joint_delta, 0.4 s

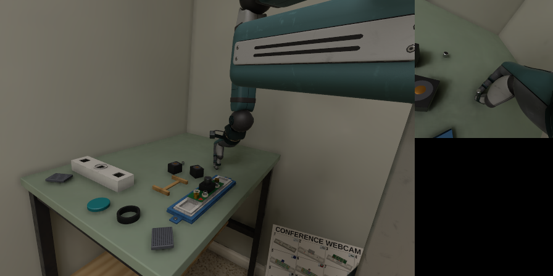R joints 14 74 112 -44 11, 506 -91 815, 5 10 -99, 92 -39 0, 1, tips 15 33 124, 16 56 126, 7 43 68. Torso joints 832. Base. Camera -107 387 1133, 79 -55 -26, -55 -83 8

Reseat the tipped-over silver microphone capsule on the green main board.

R488496494514356499t500504499i500497499m500500500 B500500500
